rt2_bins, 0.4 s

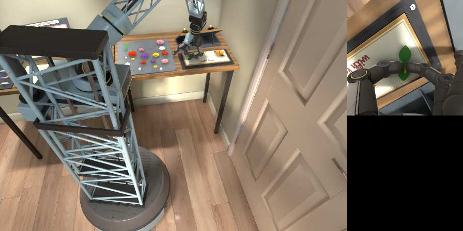R 670 -377 822, 4 9 -100, 31 95 9, 9, tips 0 -19 158, 30 111 167, 0 13 160, -30 111 167. Camera -615 -398 1691, 65 7 -75, 11 -99 0

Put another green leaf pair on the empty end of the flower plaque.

0 128 128 130 128 128 128 238 128 126 129 128 128 128 128 131 129 128 128 128
